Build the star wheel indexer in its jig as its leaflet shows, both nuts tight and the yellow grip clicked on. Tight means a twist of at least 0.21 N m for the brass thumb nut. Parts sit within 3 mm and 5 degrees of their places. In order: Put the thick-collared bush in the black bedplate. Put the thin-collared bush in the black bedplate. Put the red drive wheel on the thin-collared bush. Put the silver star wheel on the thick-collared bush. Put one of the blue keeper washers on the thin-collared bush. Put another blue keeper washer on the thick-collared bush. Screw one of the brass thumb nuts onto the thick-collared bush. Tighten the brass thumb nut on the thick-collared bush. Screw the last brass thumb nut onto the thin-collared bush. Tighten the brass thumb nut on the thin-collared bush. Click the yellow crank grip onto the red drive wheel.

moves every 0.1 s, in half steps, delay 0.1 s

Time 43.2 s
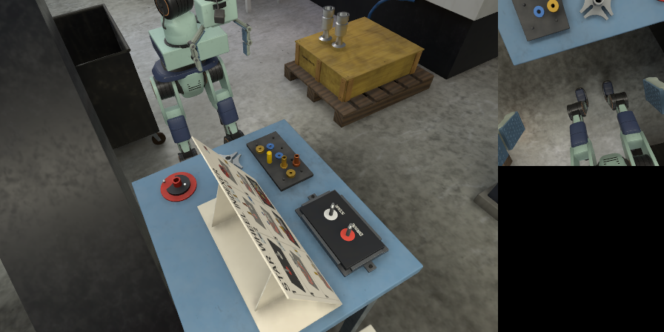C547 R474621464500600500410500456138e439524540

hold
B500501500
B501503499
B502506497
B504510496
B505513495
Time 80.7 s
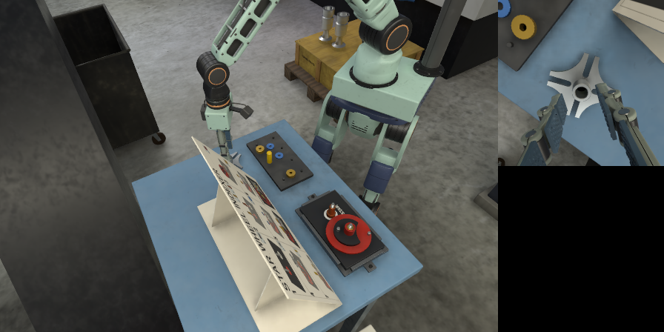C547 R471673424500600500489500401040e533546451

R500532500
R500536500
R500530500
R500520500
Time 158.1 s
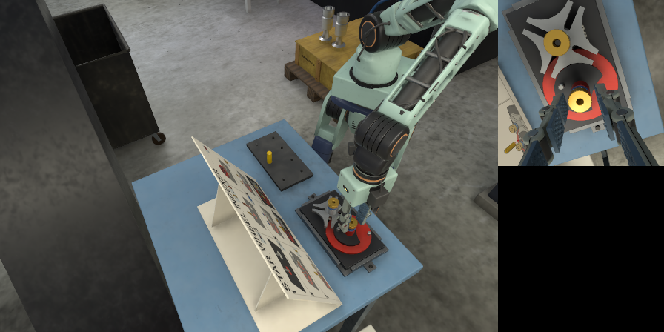C547 R551665353500600501582500558037e604553409

R498498500500382500500e468478515
R498498500500384498500
R500500500500382498500
R500500500500384500500
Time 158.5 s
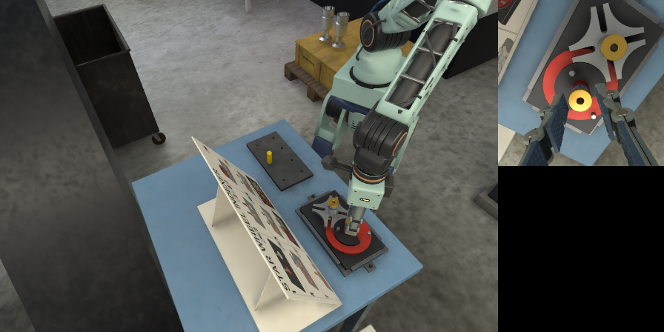C547 R551665353500600500507500600037e596548412

R500500500500382500500
R500500500500382500500e470488512
R500498500500382500500
R500500500500384500500
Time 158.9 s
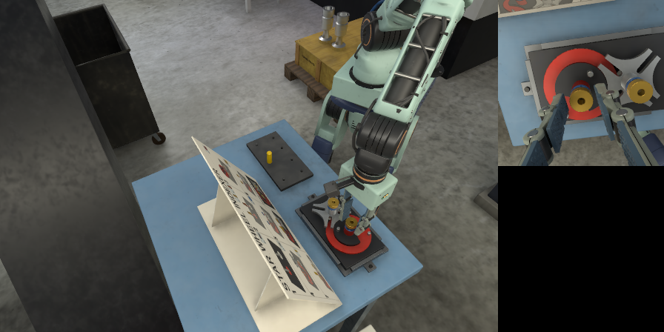C547 R551665353500600500427499568037e589545415

R498500500500382498500
R498500500500382500500
R500500500500380500500
R502500500500382500500e473496510
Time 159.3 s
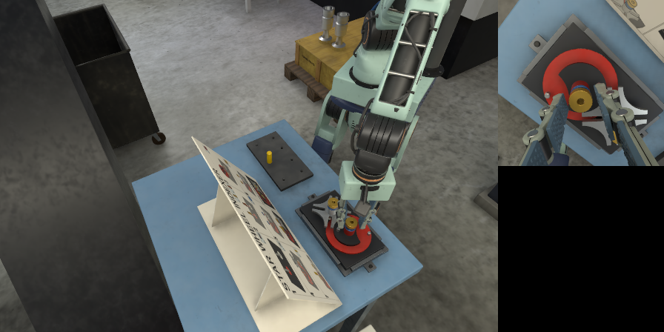C547 R551665353500600500401500485037e581543418

R500500500500382500500
R500500502502382500500
R498500500502384500500
R500500500500382500500
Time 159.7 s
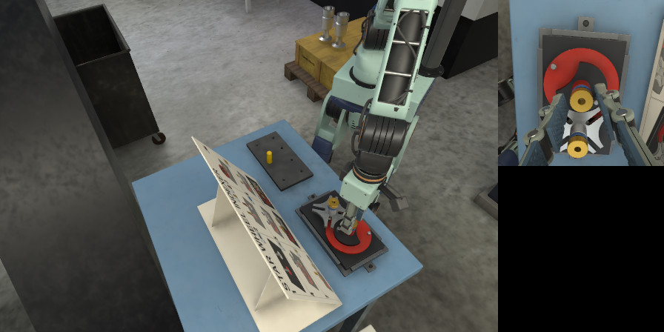C547 R551665353500600501440501420037e576543419

R500500500500384500500
R500498500500382500500
R500500500500384500500e473500510
R500500500500410500463
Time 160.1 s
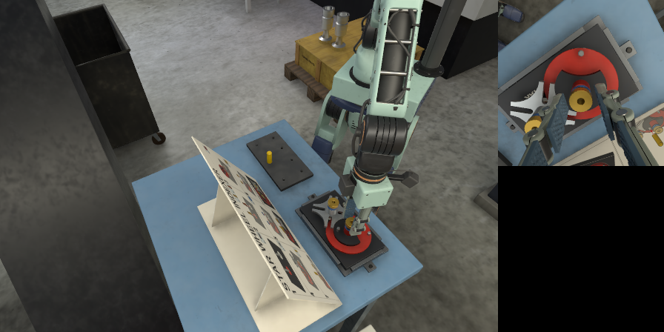C547 R551665353500600500535501406037e567543422

R500500500500456498500
hold
R500502500500500500500
hold
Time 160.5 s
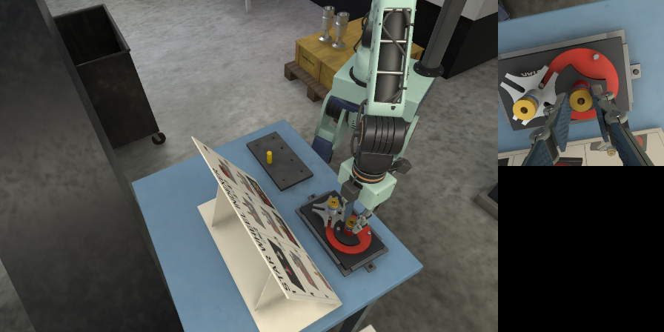C547 R551665353500600500552500415027e566543423

hold
R500502500500526500500
R500502500500574500500
R500502500500606500500
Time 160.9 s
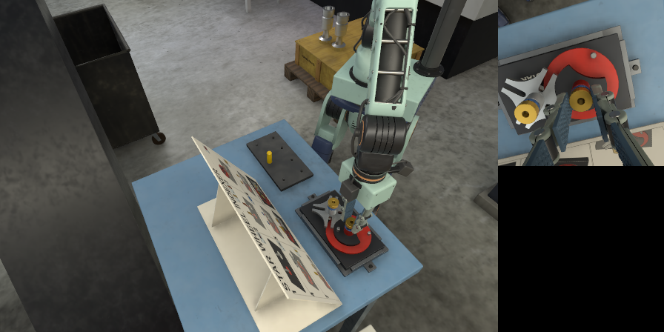C547 R551665353500600500529500404027e568543422

R500502500500616500500
R500502500500618500500
R500502500500620500500e538500486
R500502500500618500500
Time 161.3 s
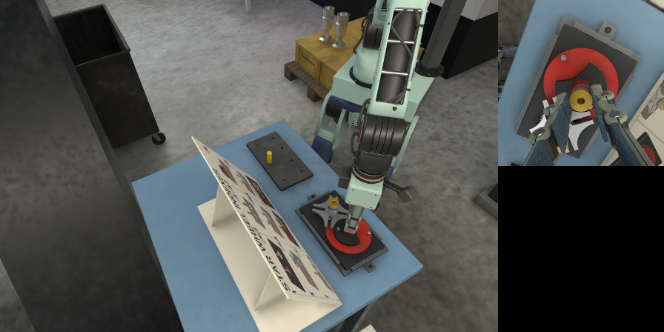C547 R551665353500600500444500417027e575542420

R502502500500618500500
R502502500500618500500
R502502500500618500500
R502502500500618500500
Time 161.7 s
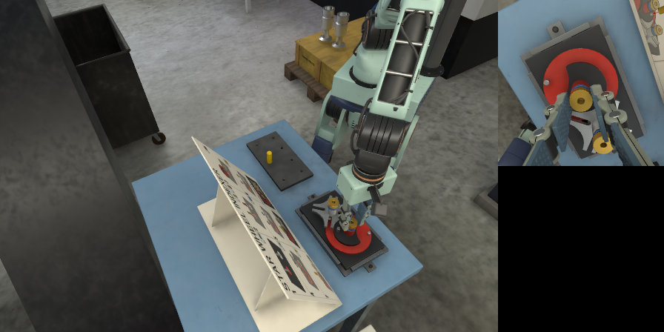C547 R551665353500600500400500491027e581543417

R502502500500620500500e540510486
R502502500500618500500
R502502500500616500500
R502502500500616500500
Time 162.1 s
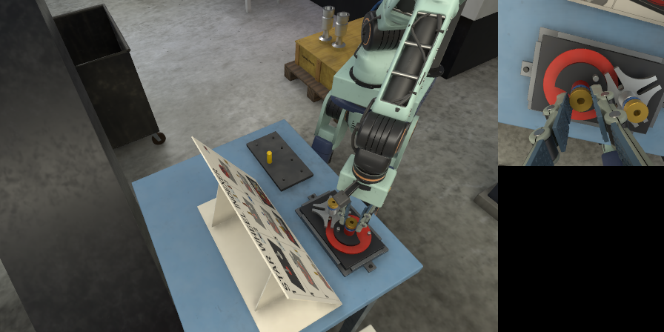C547 R551665353500600500430500572027e589545415

R502502500500620500500
R502502500500616500500e538518484
R502502500500616500500
R502502500500618500500
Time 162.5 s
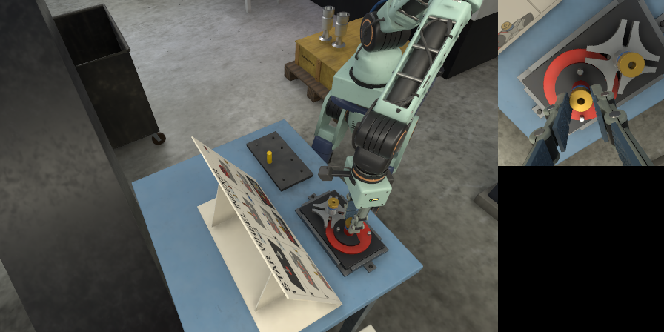C547 R550665353500600500513500599027e597548412

R502502500500618500500
R502502500500618500500e539524482
R502502500500618500500
R502502500502618500500
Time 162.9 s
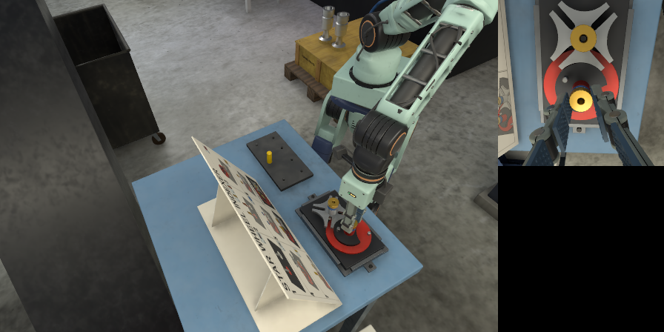C547 R550665353500600500586500552027e605553408

R502502500502616500500
R502502500500590500500
R502502500500542500500
hold
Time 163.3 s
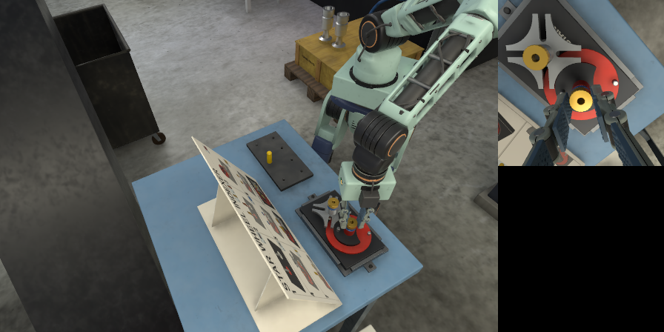C547 R550665353500600500600500492027e609557406

hold
R502502500500500500510
hold
hold
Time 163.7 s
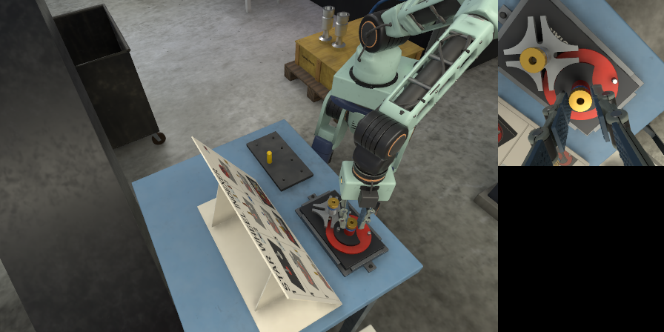C547 R551665353500600500600500491037e609557406

hold
R498500502500490500500
R500500502500450500500e491492504
R500500500500406500500
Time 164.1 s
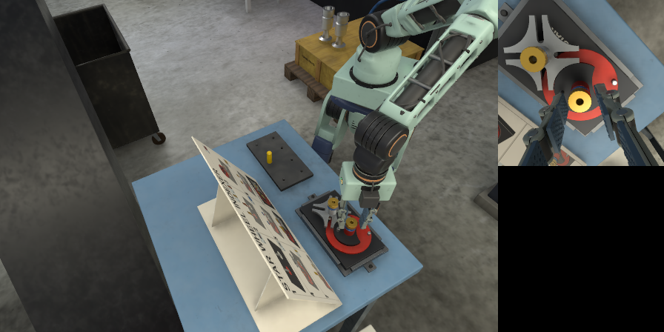C547 R551665353500600500600500507037e609556407

R500500500500386500500
R500500500500382500500
R500500500500382500500
R500498498500382500500
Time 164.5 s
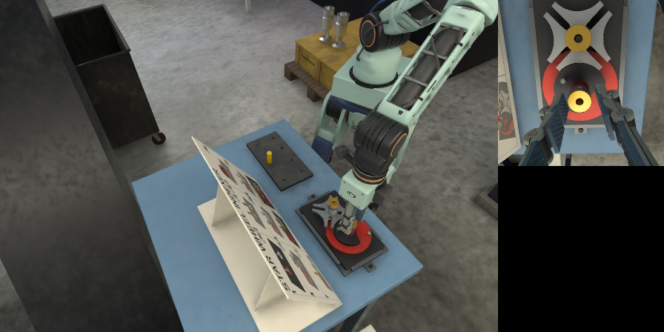C547 R551666353500600500558500581037e601551410

R500498500500384500500e470484512
R498500500500382500500
R500500500500382500500
R498498498500382500500
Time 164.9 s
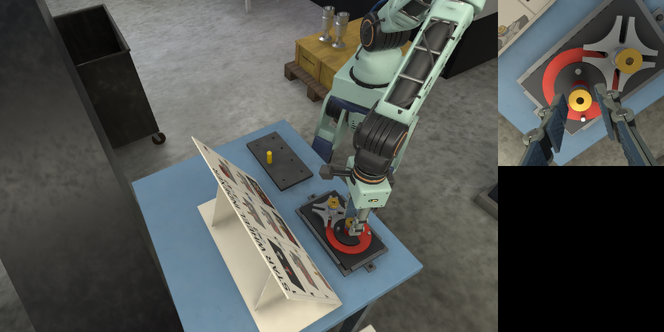C547 R551665353500600500473500596037e594547413

R500500500500384500500
R500500500500382498500
R500500502502382500500e469492510
R500500500500382500500
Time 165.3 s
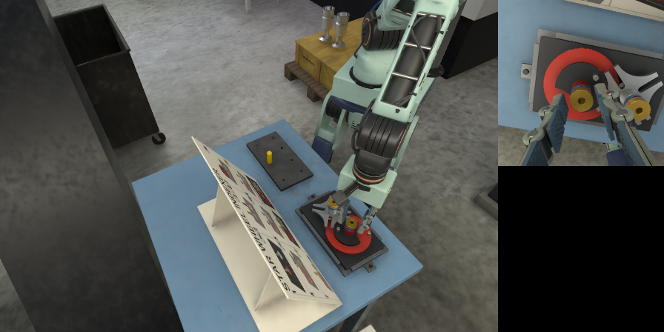C547 R551665353500600500408500540037e586544416

R500500500500382500500
R498500500500384500500
R500500500500382500500
R500500500500382500500e471496510
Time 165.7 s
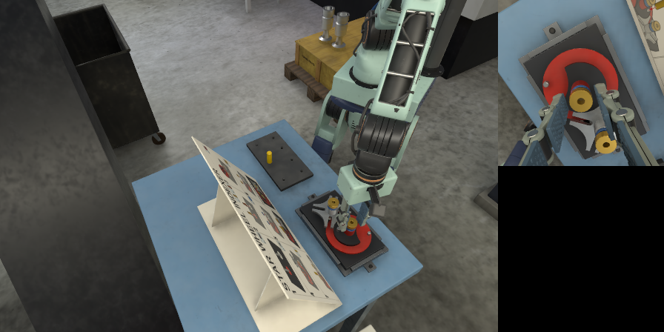C547 R551665353500600500412500453037e578543418

R500500500502384500500
R500500500502384500500
R498500500500384500500
R500500500500382498500
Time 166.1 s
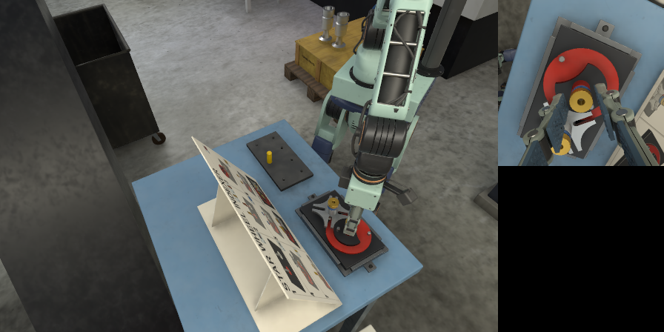C547 R551665353500600501480500402037e572543420

R500500500500382500500
R500500500500390500463e475502509
R500500500500432500500
hold
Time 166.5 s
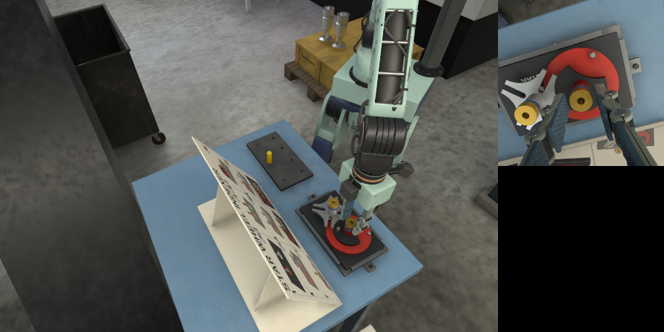C547 R551665353500600500552500414027e566543422

R500500500500498500500
R500500500500508500500
R500500500500550500500
R500500500500594500500
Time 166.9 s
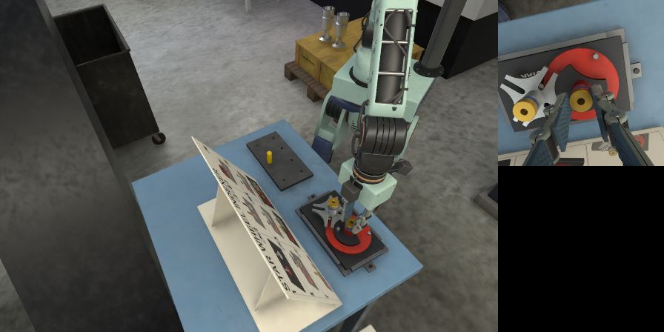C547 R551665353500600500539500408027e567543422

R500500500500616500500
R500500500500618500500
R500500500500616500500
R500500500500620500500e538500488
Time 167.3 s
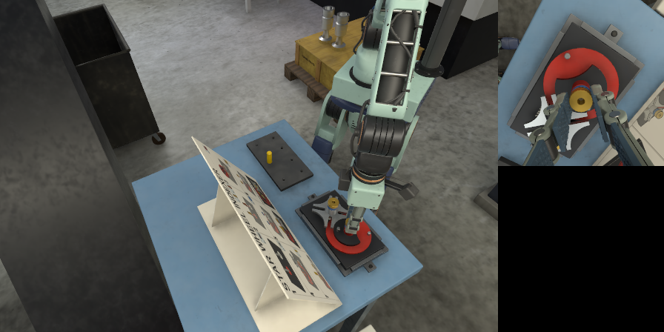C547 R551665353500600501454501411027e573543420

R500500500500618500500
R502500500500618502500
R502500500500618502500
R502500500500616500500
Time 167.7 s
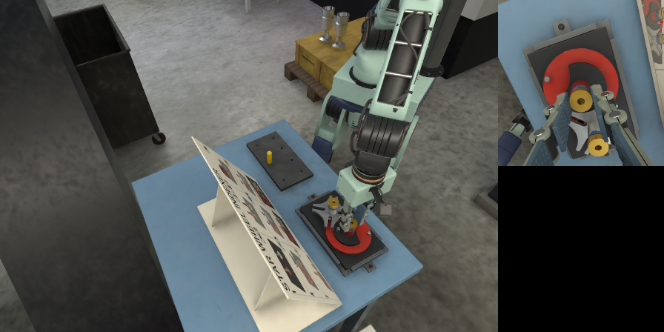C547 R551665353500600500402500480027e581543417

R502500500500620500500
R502500500500616500500e540510486
R502500500500616500500
R502502500500618500500
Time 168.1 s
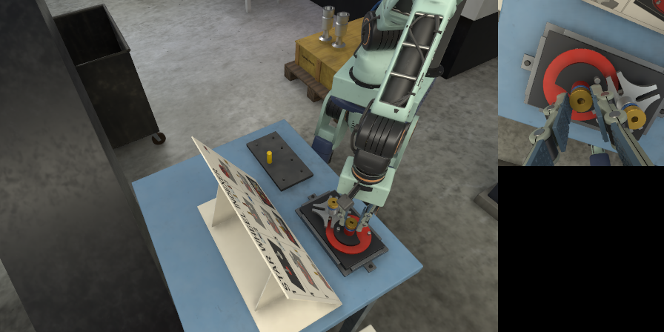C547 R550665353500600500423500564027e589545415

R502502500500618500500
R502502500500618500500
R502502500500618500500
R502502500500618500500e541520483
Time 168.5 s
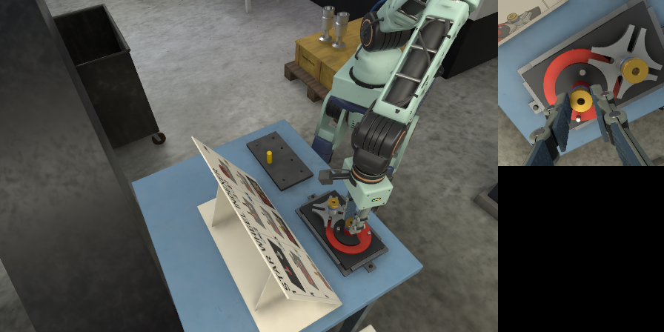C547 R550665353500600500501500600027e595548412

R502502500502618500500
R502502500502618500500
R502502500500618500500
R502502500500618500500
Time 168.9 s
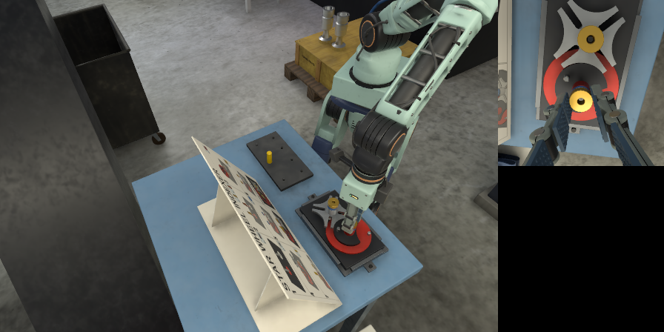C547 R550665353500600500579500561027e603553409

R502502500502616500500
R502502500502610500500e535530483
R502502500500568500500
R502502500500526500500
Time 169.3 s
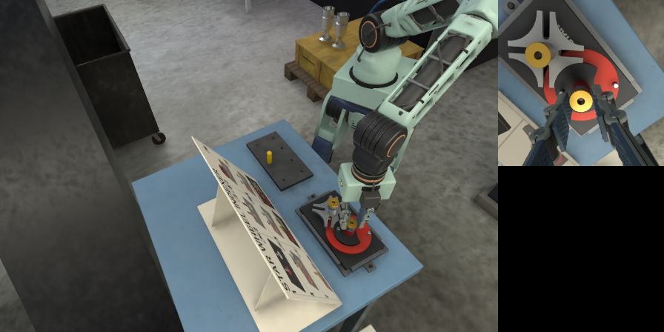C547 R550665353500600500600500493027e610558406

hold
hold
R502502500500498500510
hold
